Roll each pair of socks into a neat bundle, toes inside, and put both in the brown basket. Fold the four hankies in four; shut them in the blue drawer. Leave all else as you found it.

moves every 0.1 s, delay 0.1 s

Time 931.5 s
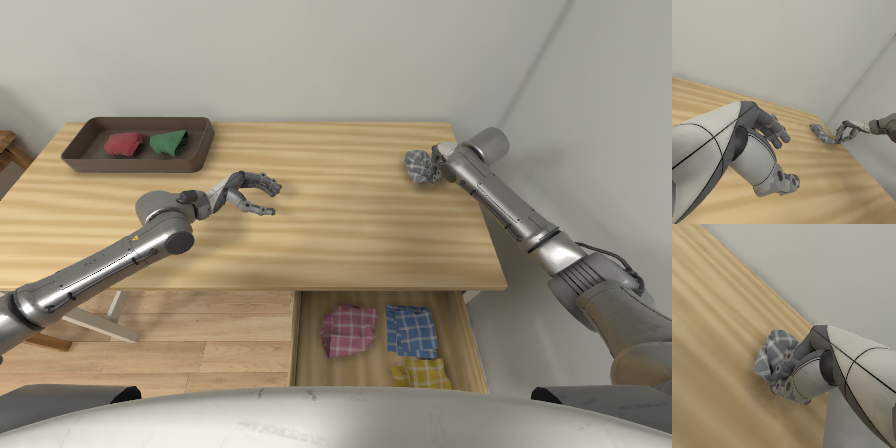C556 R573658401499600503482497598000t517541635i526553635m507554637r489552631e607613291 L460635358588547497495503400049t513482634i525416636m507417636r489416632e364604261 E500556

Rt502517494
Rt502517494
Rt502517494
Rt502517494
R500497499t502517494
R500492499t502517494
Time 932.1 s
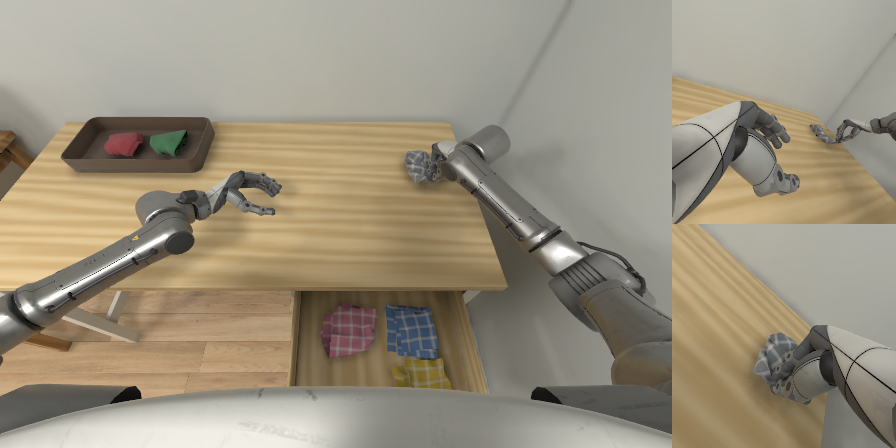C556 R573657401499600503482497598000t517541635i526553635m507554637r489552631e607612291 L460635358588547497495503400049t513482634i525416636m507417636r489416632e364604261 E500556

R500485498501500501500t502517494
R499476498502500501500t502517494
R498471498502500500500t502517494
R496468498502500500500t502517494
R495467497502500501500t502517494
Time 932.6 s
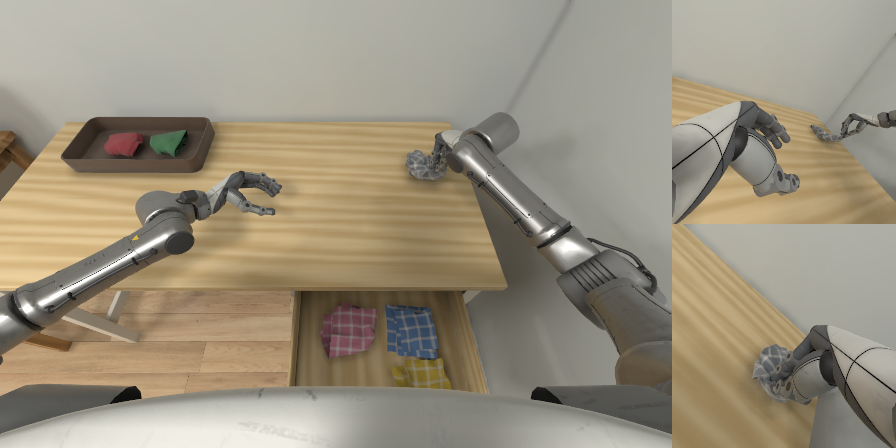C556 R571645401499600506482494598000t517541635i526553635m507554637r489552631e610610292 L460635358588547497495503400049t513482634i525416636m507417636r489416632e364604261 E500556

R494467497503500501500t502517494
R494468496t502517494
R493468496502500500500t502517494
R492468496503500500500t502517494
R490470494503500501500t502517494
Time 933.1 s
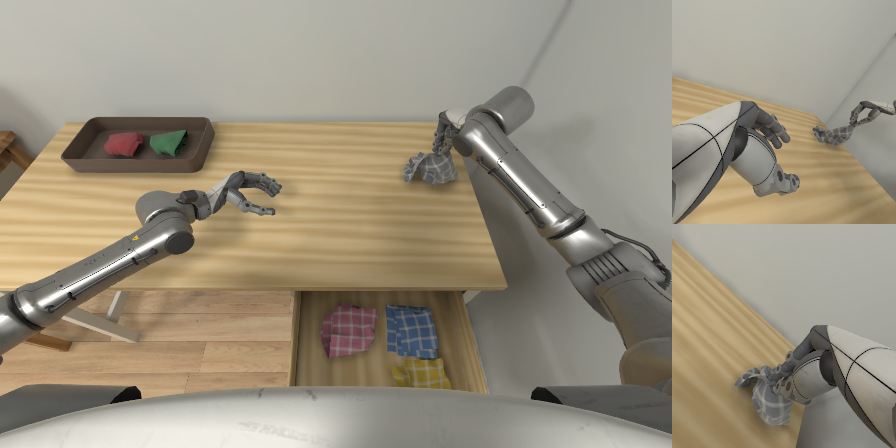C556 R568627399498599511483489598000t517541635i526553635m507554637r489552631e612606294 L460635358588547497495503400049t513482634i525416636m507417636r489416632e364604261 E500556

R489470493503500501500t502517494
R488471492504500501500t502517494
R486471491504500501500t502517494
R485473490503500501500t502517494
R485474489503500500500t502517494
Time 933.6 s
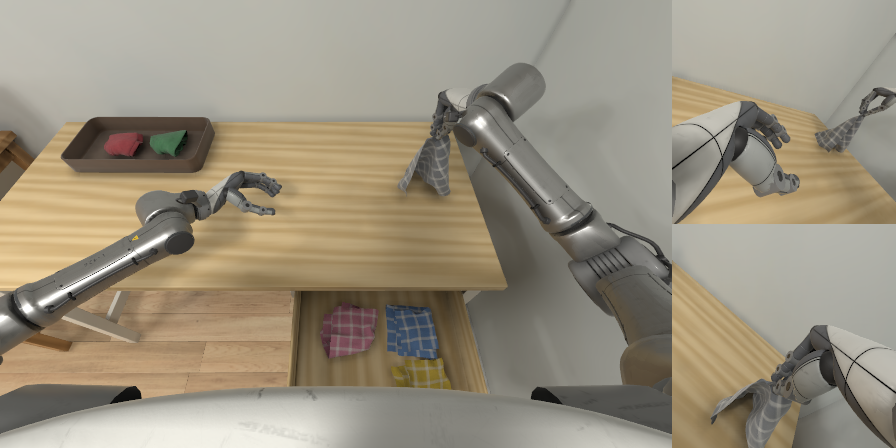C556 R560612396496598518483482597000t517541635i526553635m507554637r489552631e612605296 L460635358588547497495503400049t513482634i525416636m507417636r489416632e364604261 E500556

R483475488503500500500t502517494
R482475488503500501500t502517494
R482476488503500501500t502517494
R481477487503500501500t502517494e495496508
R479479486503500501500t502517494
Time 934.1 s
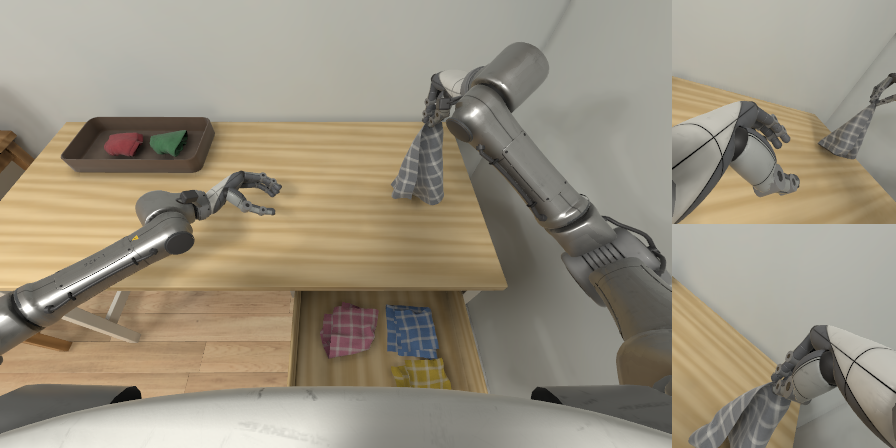C556 R551599390495597524484475596000t517541635i526553635m507553637r489552631e609604299 L460635358588547497495503400049t513482634i525416636m507417636r489416632e364604261 E500556

R479480485503500501500t502517494
R478482485503500500500t502517494
R478482484503500500500t502517494
R477483484503500501500t502517494
R476485483503499501500t502517494
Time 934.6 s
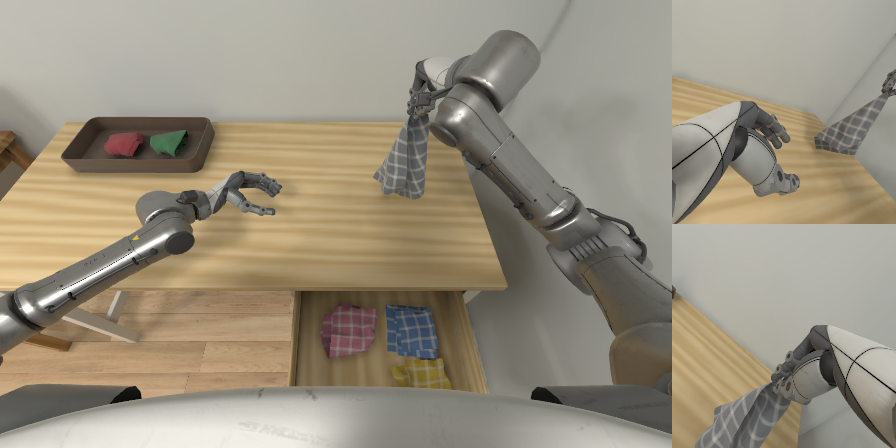C556 R538589382494595530484469594000t517541635i526553635m507553636r489552631e603603304 L460635358588547497495503400049t513482634i525416636m507417636r489416632e364604261 E500556

R476486483503500501500t502517494
R476488483503500500500t502517494
R476489482503500500500t502517494
R476490482502500501500t502517494
R480492486502500501500t502517494
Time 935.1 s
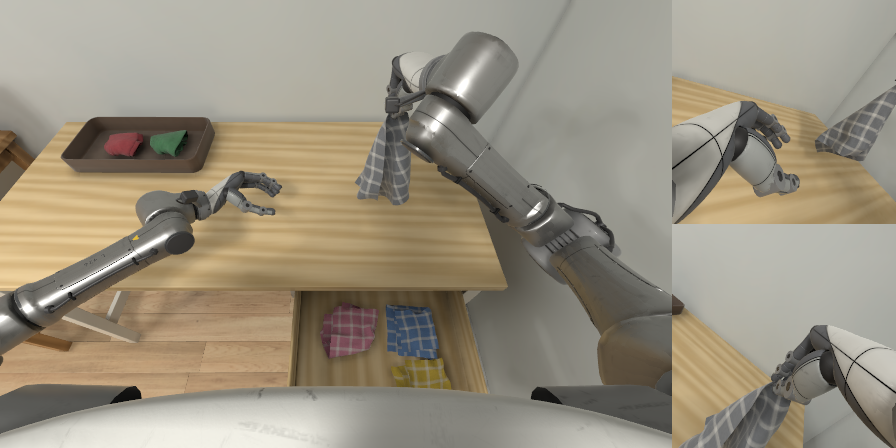C556 R525583373494593536484464592000t517540635i526553635m507553636r489552631e594604309 L460635358588547497495503400049t513482634i525416636m507417636r489416632e365604261 E500556

R486495489t502517494
R494498494t502517494
Rt502517494
Rt502517494
Rt502517494
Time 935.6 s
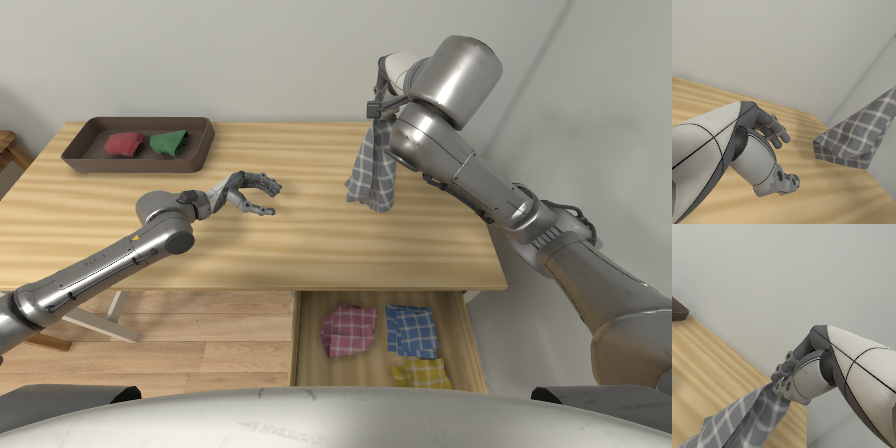C556 R521582371493593537485463591000t517540635i526553635m507553636r489552631e591604311 L460635358588547497495503400049t513482634i525416636m507417636r489416632e365604261 E500556

R501499498t502517494
Rt502517494
Rt502517494
R501499499t502517494
Rt502517494
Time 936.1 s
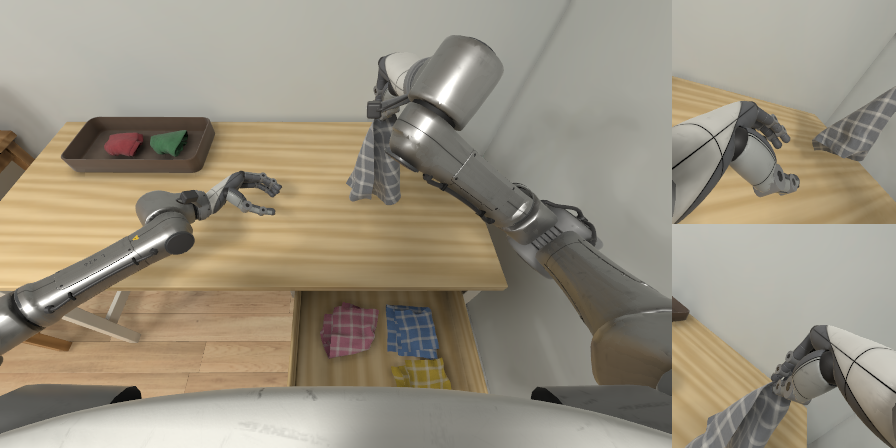C556 R521582371493593537484463592000t517540635i526553635m507553636r489552631e591604311 L460635358588547497495503400049t513482634i525416636m507417636r489416632e365604261 E500556

Rt502517494
Rt502517494
Rt502517494
Rt502517494
Rt502517494
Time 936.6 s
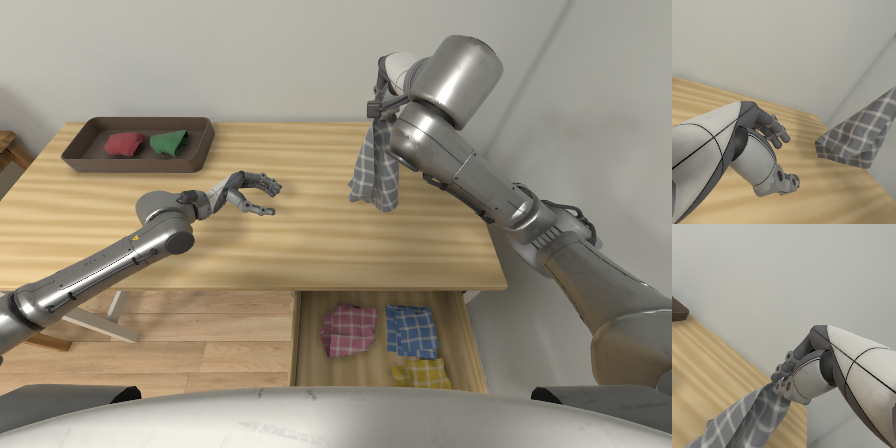C556 R521582371493593537484463592000t517540635i526553635m507553636r489552631e590604311 L460635358588547497495503400049t513482634i525416636m507417636r489416632e365604261 E500556

Rt502517494
Rt502517494
Rt502517494
Rt502517494
Rt502517494
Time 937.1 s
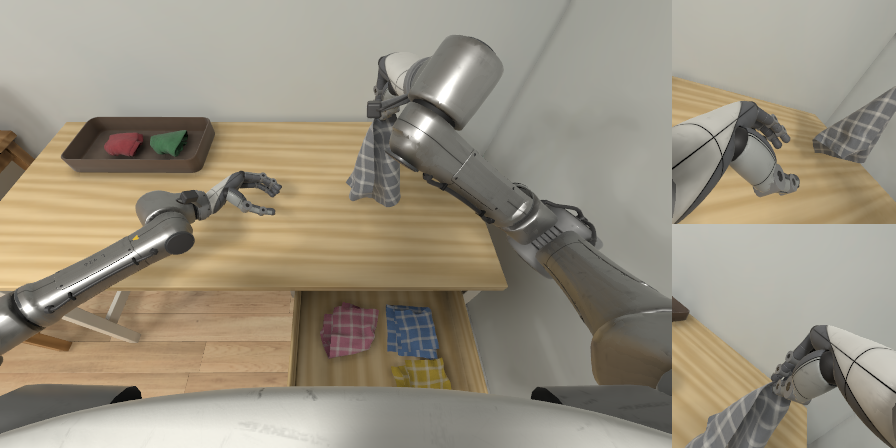C556 R521582371493593537484463592000t517540635i526553635m507553636r489552631e591604311 L460635358588547497495503400049t513482634i525416636m507417636r489416632e365604261 E500556

Rt502517494
Rt502517494
Rt502517494
Rt502517494
Rt502517494
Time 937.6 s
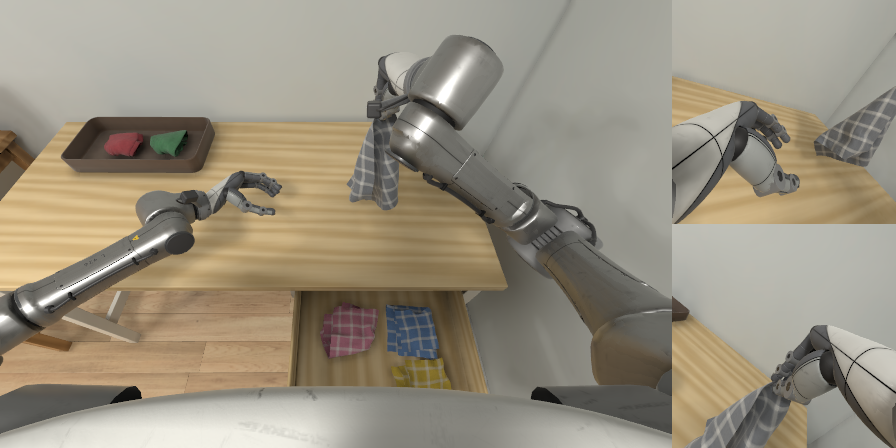C556 R521582371493593537484463592000t517540635i526553635m507553636r489552631e591604311 L460635358588547497495503400049t513482634i525416636m507417636r489416632e365604261 E500556

Rt502517494
Rt502517494
Rt502517494
Rt502517494
Rt502517494
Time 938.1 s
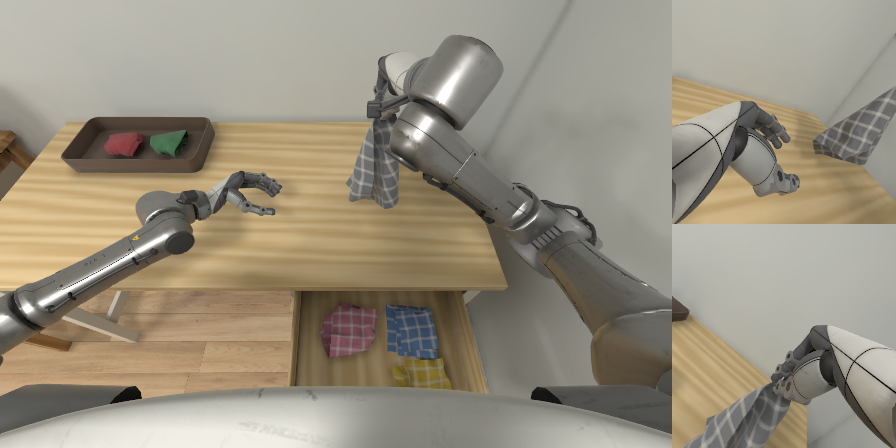C556 R521582371493593537484463592000t517540635i526553635m507553636r489552631e591604311 L460635358588547497495503400049t513482634i525416636m507417636r489416632e365604261 E500556

Rt502517494
Rt502517494
Rt502517494
Rt502517494
Rt502517494
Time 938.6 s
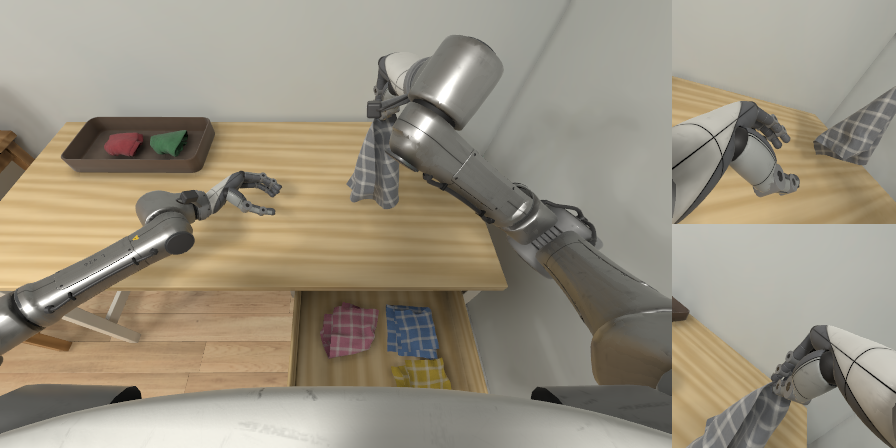C556 R521582371493593537484463592000t517540635i526553635m507553636r489552631e591604311 L460635358588547497495503400049t513482634i525416636m507417636r489416632e365604261 E500556

Rt502517494
Rt502517494
Rt502517494
Rt502517494
Rt502517494
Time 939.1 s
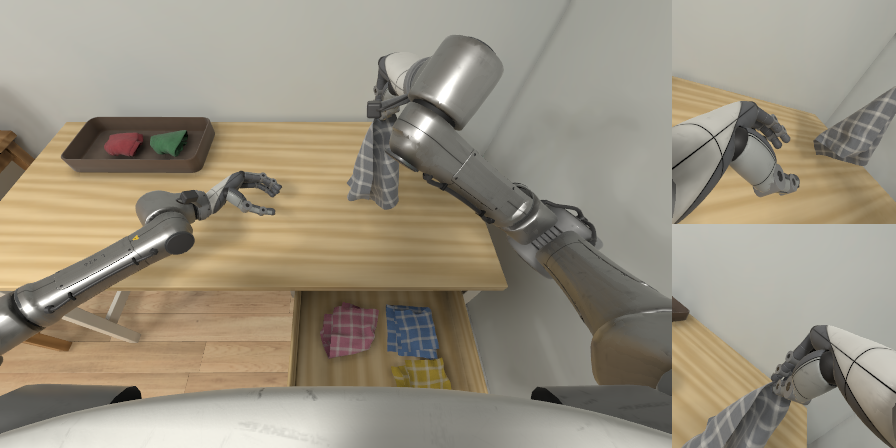C556 R521582371493593537484463592000t517540635i526553635m507553636r489552631e591604311 L460635358588547497495503400049t513482634i525416636m507417636r489416632e365604261 E500556

Rt502517494
Rt502517494
Rt502517494
Rt502517494
Rt502517494
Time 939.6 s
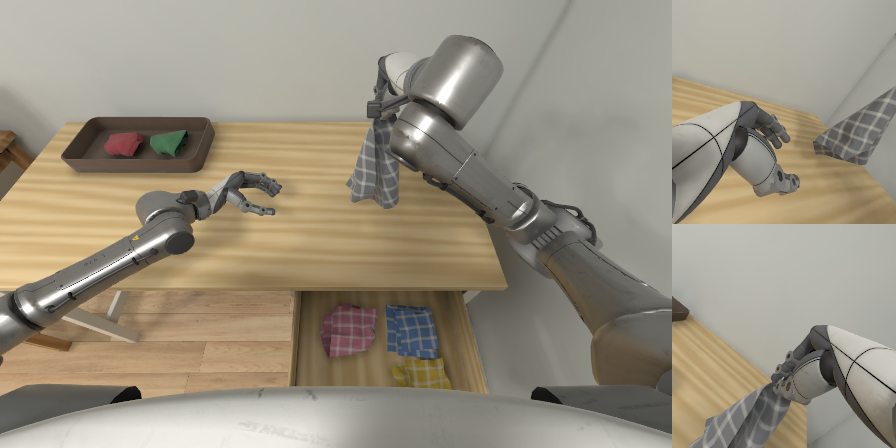C556 R521582371493593537484463592000t517540635i526553635m507553636r489552631e591604311 L460635358588547497495503400049t513482634i525416636m507417636r489416632e365604261 E500556

Rt502517494
Rt502517494
Rt502517494
Rt502517494
Rt502517494
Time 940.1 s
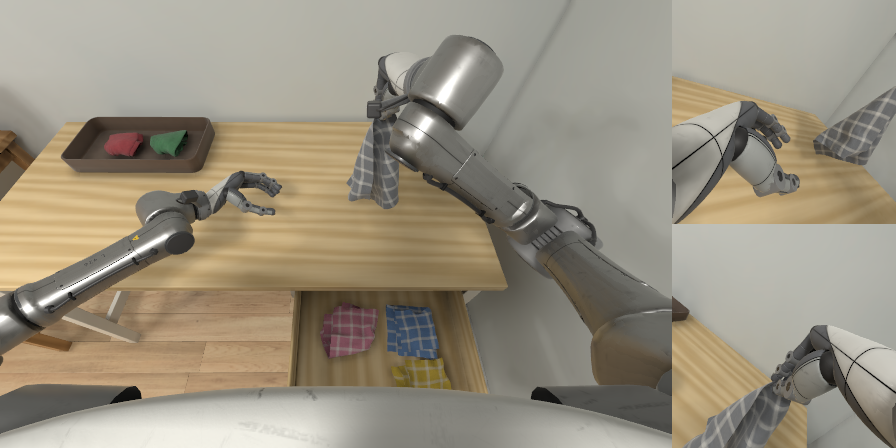C556 R521582371493593537484463592000t517540635i526553635m507553636r489552631e591604311 L460635358588547497495503400049t513482634i525416636m507417636r489416632e365604261 E500556

Rt502517494
Rt502517494
Rt502517494
Rt502517494
Rt502517494
Rt502517494
Rt502517494
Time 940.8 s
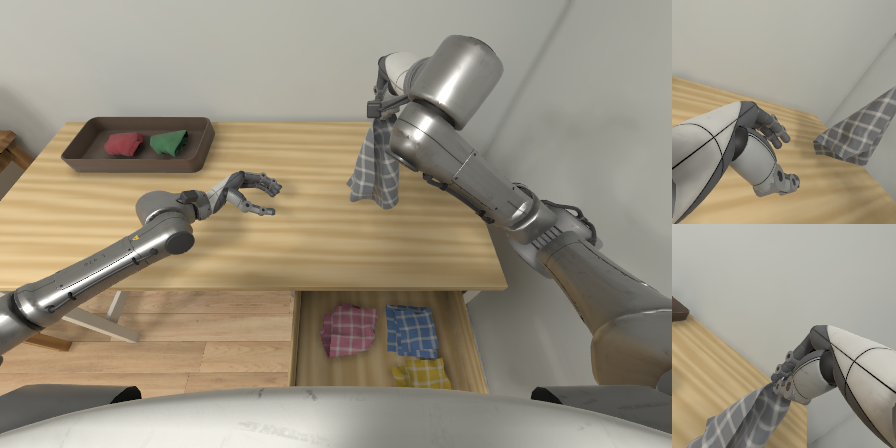C556 R521582371493593537484463592000t517540635i526553635m507553636r489552631e591604311 L460635358588547497495503400049t513482634i525416636m507417636r489416632e365604261 E500556

Rt502517494
Rt502517494
Rt502517494
R501499498501499500500t502517494
R500499498500496500500t502517494
R498499498500494500500t502517494
R497499497499492500500t502517494
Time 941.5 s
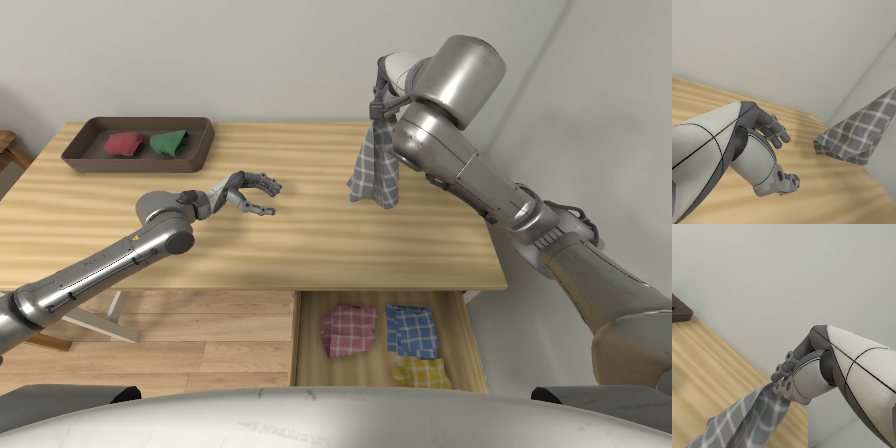C556 R520582370492593536480463591000t517540635i526553635m507553636r489552631e592604310 L460635358588547497495503400049t513482634i525416636m507417636r489416632e365604261 E500556

R496500496499490500500t502517494
R496500496499489500500t502517494
R497499496500489500500t502517494e512496497
R497499496500489500500t502517494e512495498
R497500496499489500500t502517494e509497498
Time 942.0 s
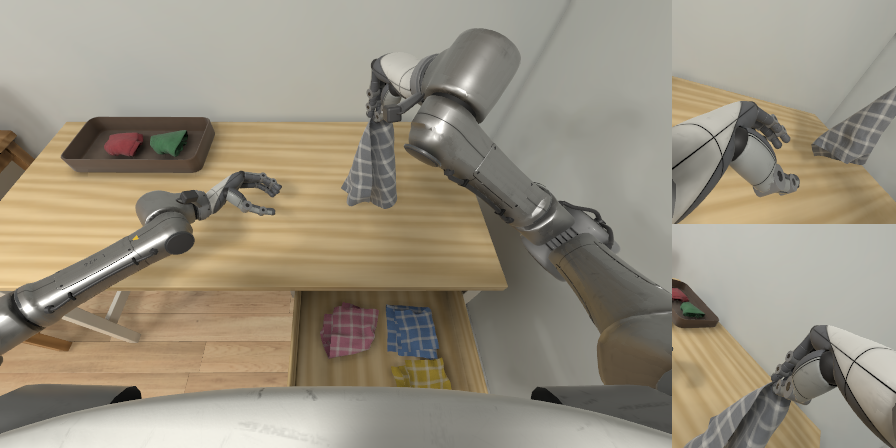C556 R517582369486593533462464585000t517541635i526553635m507553636r489552631e597602309 L460635358588547497495503400049t513482634i525416636m507417636r489416632e364604261 E500556

R497500496499489500500t502517494e507497498
R497499497499489500500t502517494e507496498
R497499496499489499500t502517494
R497500496499489499500t502517494
R497500496499489499500t502517494 L501499499
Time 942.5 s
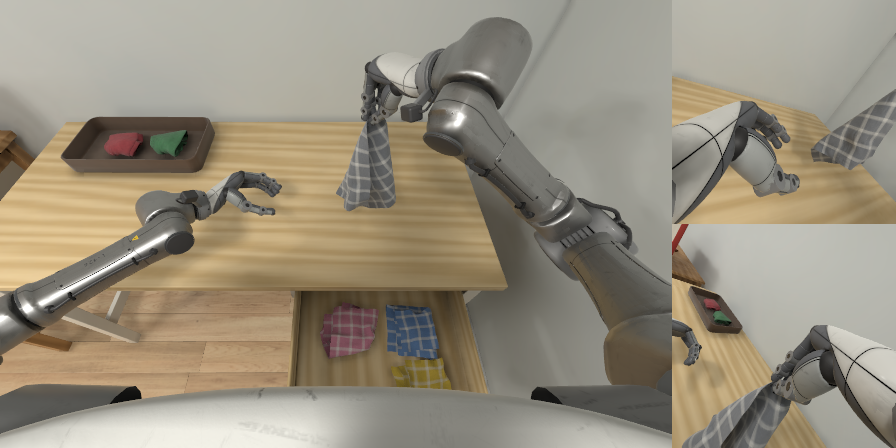C556 R515582367481594527444467576000t517541635i526553635m507553636r489552631e601600308 L460635358588547497495503400049t513482634i525416636m507417636r489416632e364604261 E500556

R497499496498489499500t502517494
R498499496498489499500t502517494
R498499496499489499500t502517494
R498499496499489499500t502517494
R497499495499489499500t502517494
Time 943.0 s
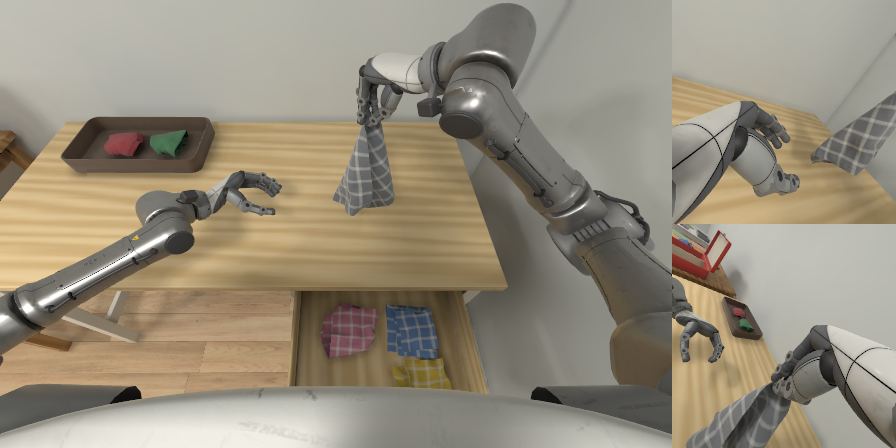C556 R513582365479596520429470563000t517541635i526553635m507553636r489552631e604596309 L460635358588547497495503400049t513482634i525416636m507417636r489416632e364604261 E500556

R497499495499490499500t502517494
R498499496498490499500t502517494
R499499496498489499500t502517494
R498499496499489499500t502517494
R498499496499489499500t502517494
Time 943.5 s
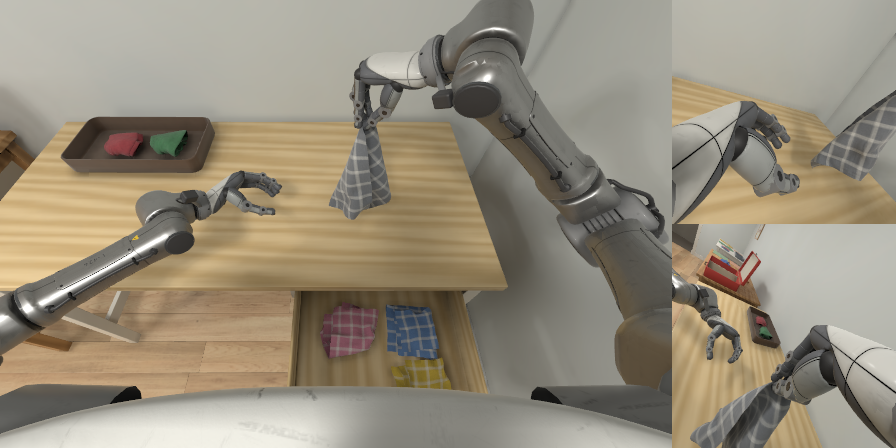C556 R511582363477596514418473550000t517541635i526553635m507553636r489552631e605593310 L460635358588547497495503400049t513482634i525416636m507417636r489416632e364604261 E500556

R499499495499489499500t502517494
R499499495500489499500t502517494
R498499496500489498500t502517494
R498499496499490498500t502517494
R499500496499490498500t502516494
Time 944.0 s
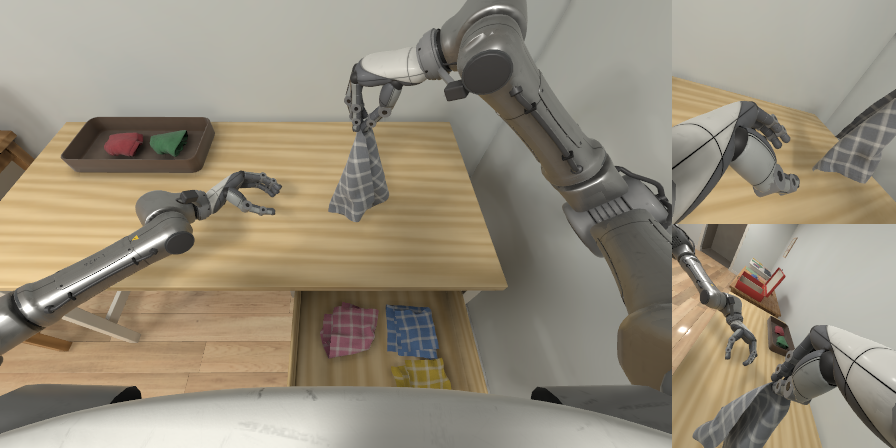C556 R510583361478597508408477531000t517541635i526553635m507553636r489552631e606588313 L460635358588547497495503400049t513482634i525416636m507417636r489416632e364604261 E500556

R499499496500489499500t502516494
R499499496500489499500t502516494
R499499495499489498500t502516495
R499499495499489498500t502516495
R499499496500489498500t502516495
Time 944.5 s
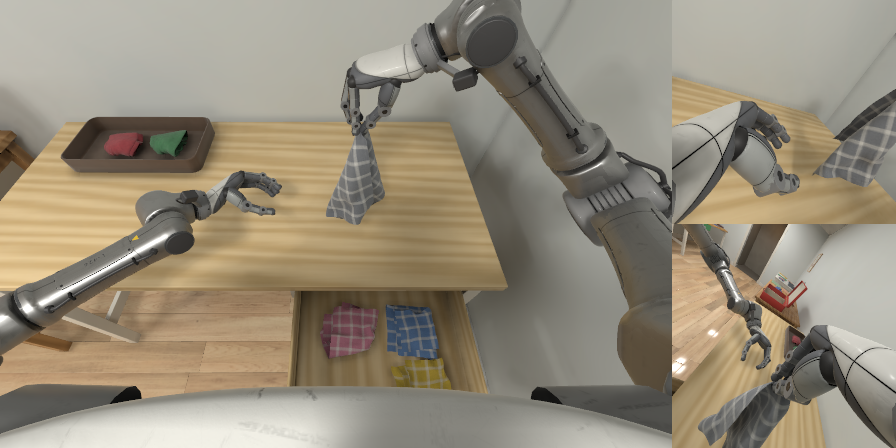C556 R509583359480598503403480511000t517542635i526553635m507553636r489552631e604584316 L460635358588547497495503400049t513482634i525416636m507417636r489416632e364604261 E500556

R499499496500491499500t502516494
R499499496499493499500t502516494
R500499497499495499500t502516494
Rt502516495
Rt502516495
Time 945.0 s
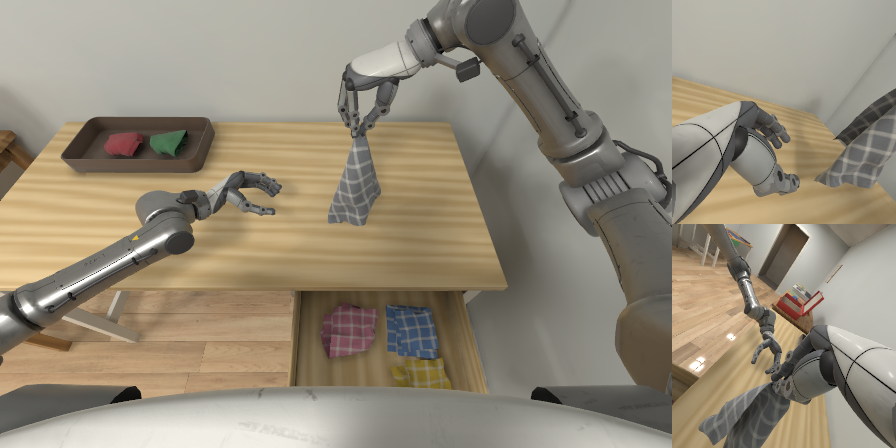C556 R508583358482598500402482499000t517542635i526553636m507553636r489552631e603582318 L460635358588547497495503400049t513482634i525416636m507417636r489416632e365604261 E500556

Rt502516495
Rt502516494
Rt502516494
Rt502516494
Rt502516495
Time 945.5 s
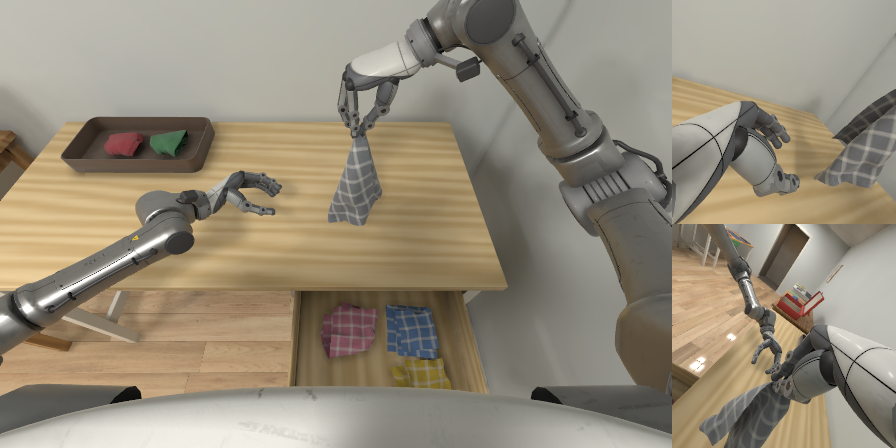C556 R508583358482598499402482500000t517542635i526554636m507553636r489552631e603582318 L460635358588547497495503400049t513482634i525416636m507417636r489416632e364604261 E500556

Rt502516495
Rt502516495
Rt502516494
Rt502516494
Rt502516494
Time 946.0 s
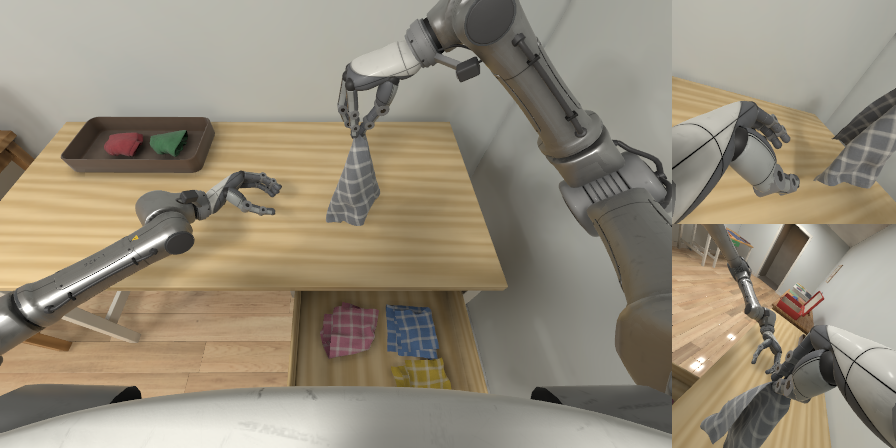C556 R508583358482598499402482500000t517542635i526554636m507553636r489552631e603582318 L460635358588547497495503400049t513482634i525416636m507417636r489416632e364604261 E500556

Rt502516494
Rt502516494
Rt502516494
Rt502516495
Rt502516495
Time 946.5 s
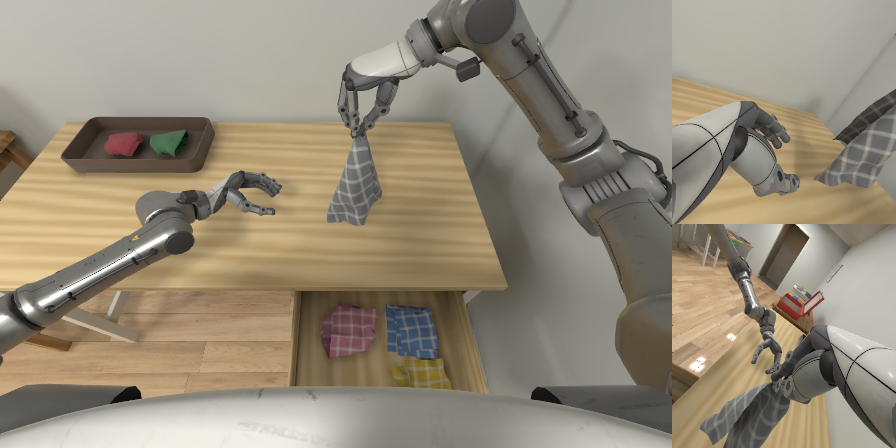C556 R508583358482598499402482500000t517542635i526554636m507553636r489552631e603582318 L460635358588547497495503400049t513482634i525416636m507417636r489416632e364604261 E500556

Rt502516495
Rt502516494
Rt502516494
Rt502516494
Rt502516494
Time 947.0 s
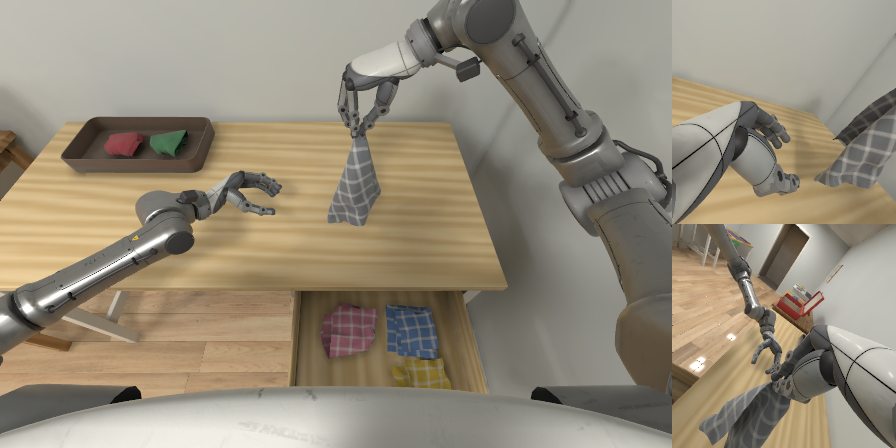C556 R508583358482598499402482500000t517542635i526554636m507553636r489552631e603582318 L460635358588547497495503400049t513482634i525416636m507417636r489416632e364604261 E500556

Rt502516494
Rt502516494
Rt502516495
Rt502516495
Rt502516495
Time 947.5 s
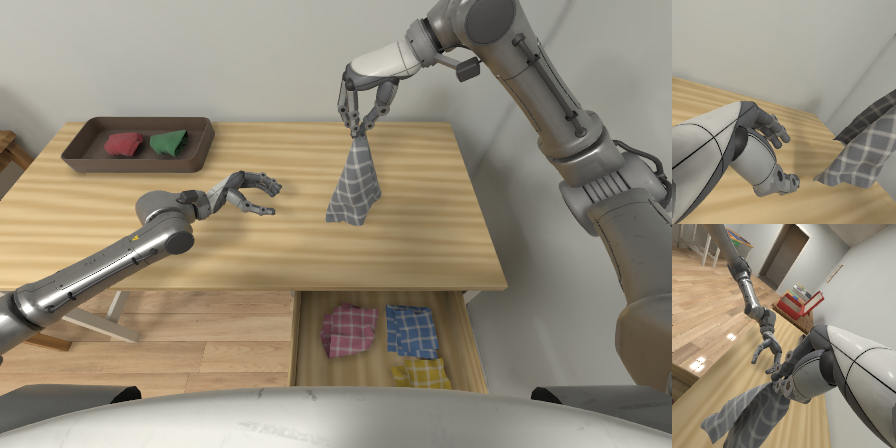C556 R508583358482598499402482500000t517542635i526554636m507553637r489552631e603582318 L460635358588547497495503400049t513482634i525416636m507417636r489416632e364604261 E500556

Rt502516494
Rt502516494
Rt502516494
Rt502516494
Rt502516494
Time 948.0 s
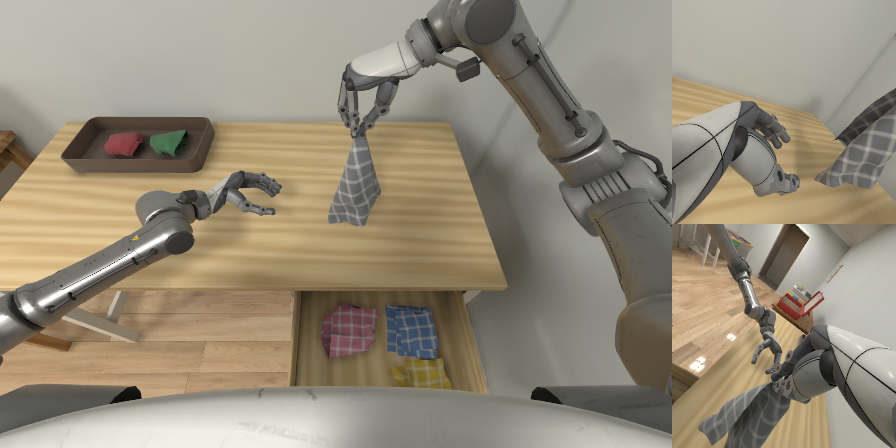C556 R508583358482598499402482500000t517542635i526554636m507553637r489552631e603582318 L460635358588547497495503400049t513482634i525416636m507417636r489416632e364604261 E500556

Rt502516494
Rt502516494
Rt502516495
Rt502516495
Rt502516495
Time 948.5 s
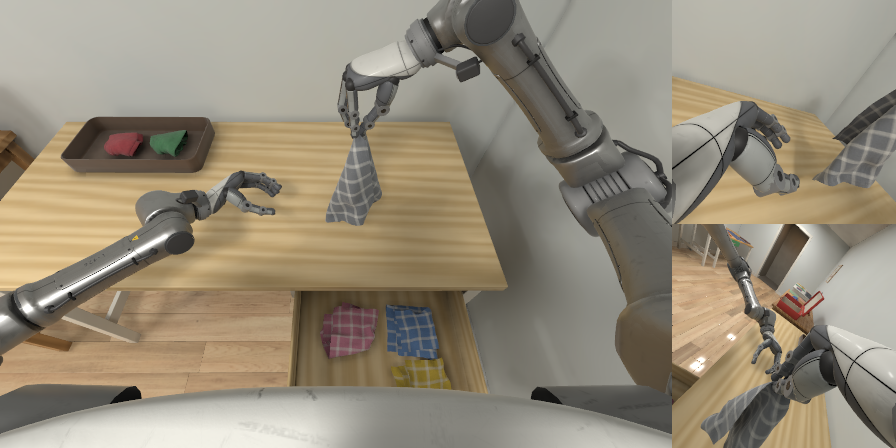C556 R508583358482598499402482500000t517542635i526554636m507553636r489552631e603582318 L460635358588547497495503400049t513482634i525416636m507417636r489416632e364604261 E500556

Rt502516494
Rt502516494
Rt502516494
Rt502516494
Rt502516494
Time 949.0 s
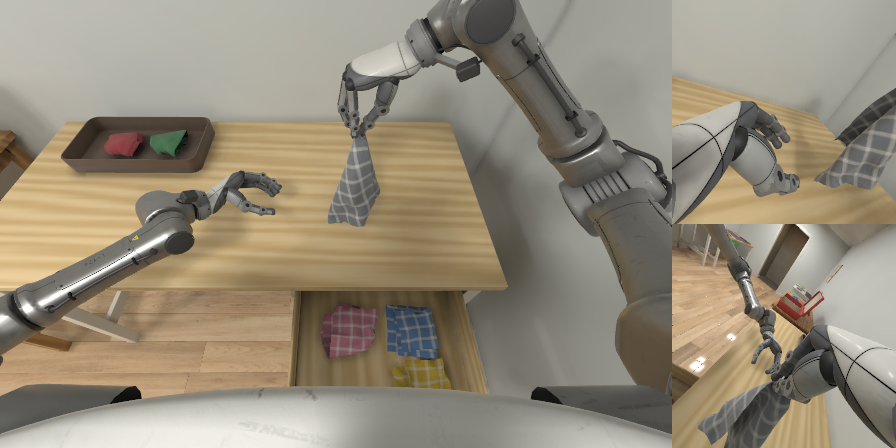C556 R508583358482598499402482500000t517542635i526554636m507553636r489552631e603582318 L460635358588547497495503400049t513482634i525416636m507417636r489416632e364604261 E500556

Rt502516494
Rt502516494
Rt502516495
Rt502516495
Rt502516495
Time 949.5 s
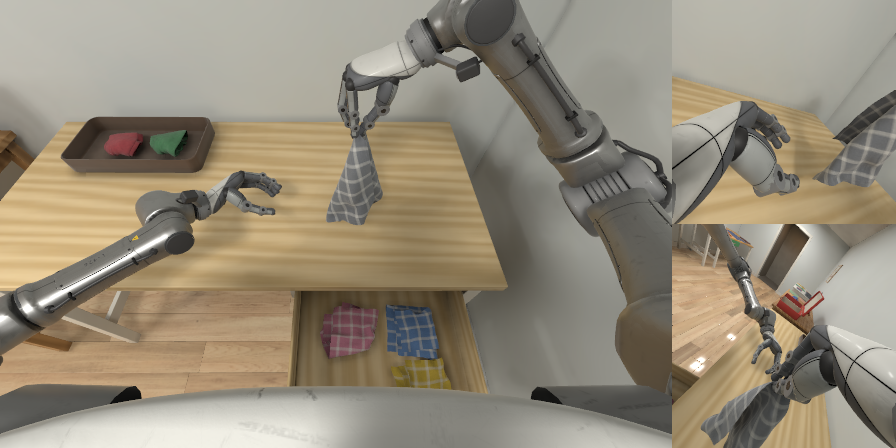C556 R508583358482598499402482500000t517542635i526554636m507553636r489552631e603582318 L460635358588547497495503400049t513482634i525416636m507417636r489416632e364604261 E500556

Rt502516494
Rt502516494
Rt502516494
Rt502516494
Rt502516494
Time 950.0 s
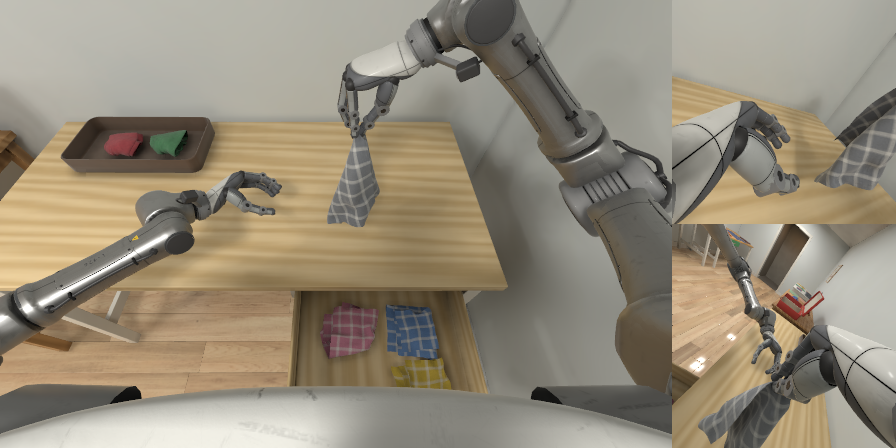C556 R508583358482598499402482500000t517542635i526554636m507553636r489552631e603582318 L460635358588547497495503400049t513482634i525416636m507417636r489416632e364604261 E500556

Rt502516494
Rt502516494
Rt502516495
Rt502516495
Rt502516495
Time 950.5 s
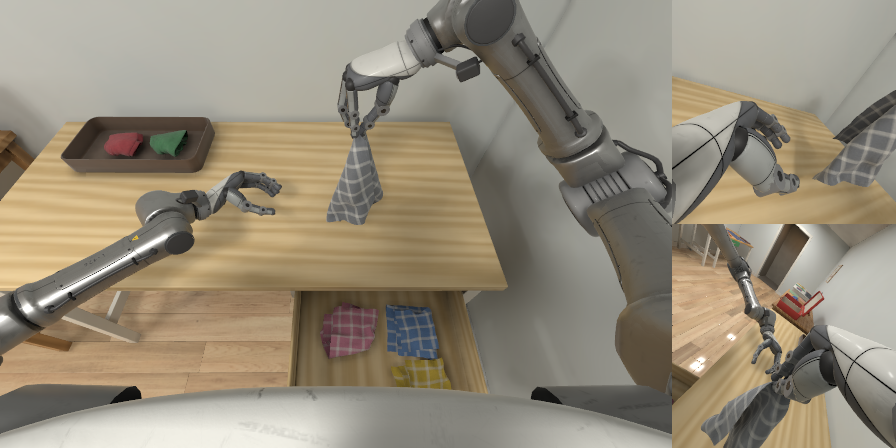C556 R508583358482598499402482500000t517542635i526554636m507553636r489552631e603582318 L460635358588547497495503400049t513482634i525416636m507417636r489416632e364604261 E500556

Rt502516494
Rt502516494
Rt502516494
Rt502516494
Rt502516494
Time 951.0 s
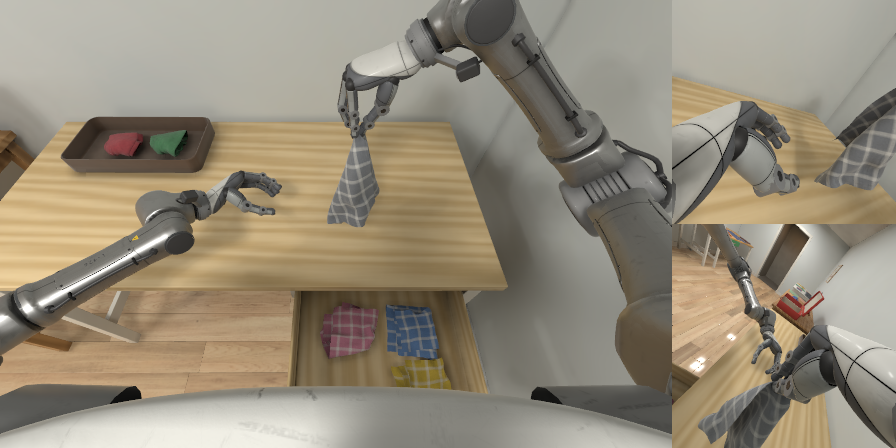C556 R508583358482598499402482500000t517542635i526554636m507553636r489552631e603582318 L460635358588547497495503400049t513482634i525416636m507417636r489416632e364604261 E500556

Rt502516494
Rt502516494
Rt502516495
Rt502516495
Rt502516495
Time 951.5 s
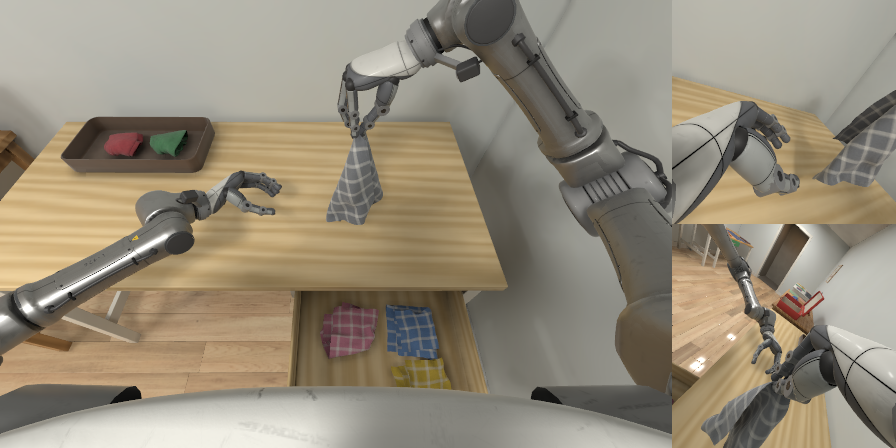C556 R508583358482598499402482500000t517542635i526554636m507553636r489552631e603582318 L460635358588547497495503400049t513482634i525416636m507417636r489416632e364604261 E500556

Rt502516494
Rt502516494
Rt502516494
Rt502516494
Rt502516494
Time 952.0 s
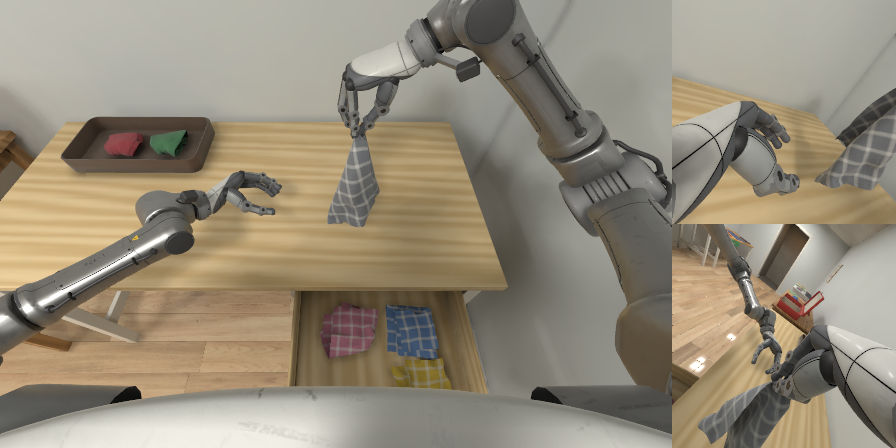C556 R508583358482598499402482500000t517542635i526554636m507553636r489552631e603582318 L460635358588547497495503400049t513482634i525416636m507417636r489416632e364604261 E500556

Rt502516494
Rt502516494
Rt502516495
Rt502516495
Rt502516495
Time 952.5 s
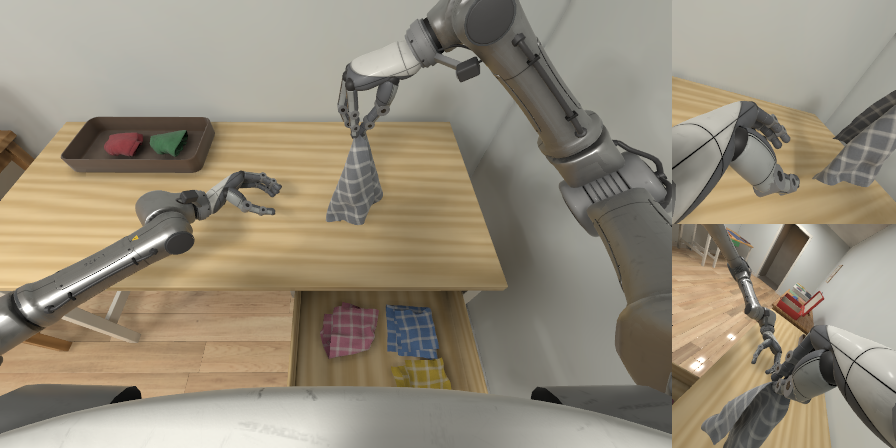C556 R508583358482598499402482500000t517542635i526554636m507553636r489552631e603582318 L460635358588547497495503400049t513482634i525416636m507417636r489416632e364604261 E500556

Rt502516494
Rt502516494
Rt502516494
Rt502516494
Rt502516494
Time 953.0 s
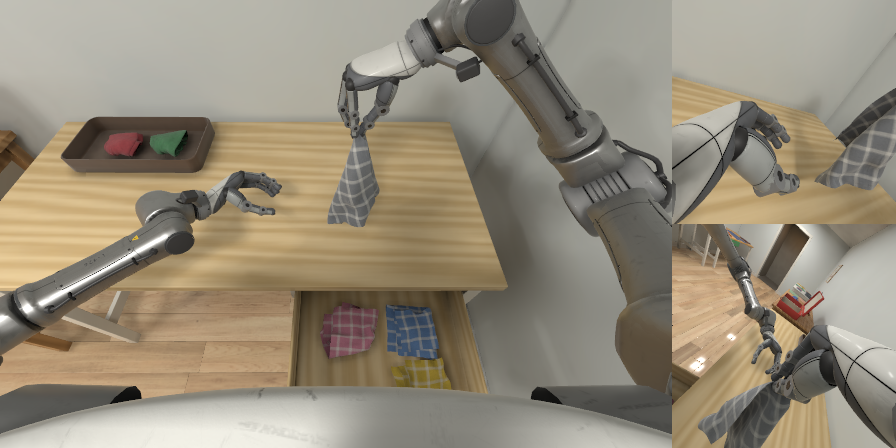C556 R508583358482598499402482500000t517542635i526554636m507553636r489552631e603582318 L460635358588547497495503400049t513482634i525416636m507417636r489416632e364604261 E500556

Rt502516494
Rt502516494
Rt502516495
Rt502516495
Rt502516495
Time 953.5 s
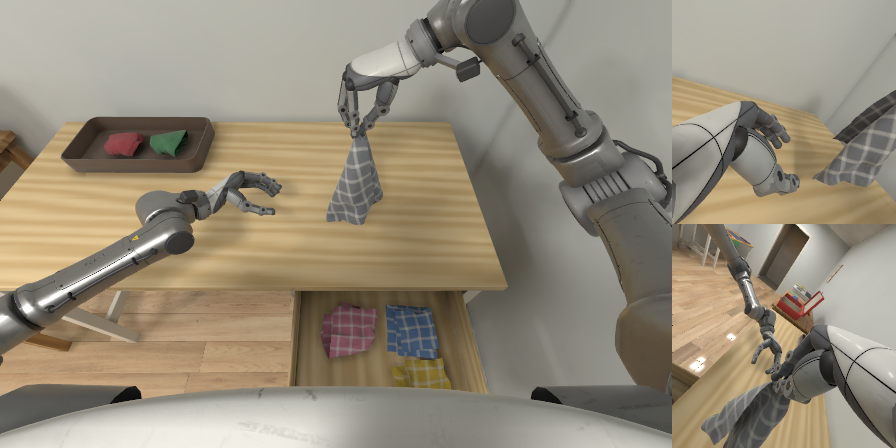C556 R508583358482598499402482500000t517542635i526554636m507553636r489552631e603582318 L460635358588547497495503400049t513482634i525416636m507417636r489416632e364604261 E500556

Rt502516494
Rt502516494
Rt502516494
Rt502516494
Rt502516494
